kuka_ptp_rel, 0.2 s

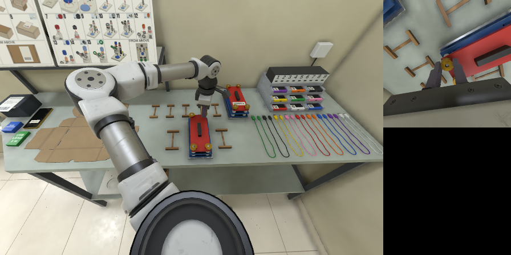R joints -44 108 97 103 73 80 -133, 738 -60 93, 0 0 -100, -97 23 1, 25. Torso joints 581. Base. Head 0 50. Camera 247 0 568, 64 0 -77, 0 -100 0

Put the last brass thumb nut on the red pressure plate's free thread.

PTP_REL {A1 0.00, A2 -1.05, A3 -0.43, A4 0.00, A5 1.01, A6 0.67, A7 10.67}
GRIP(17.2)
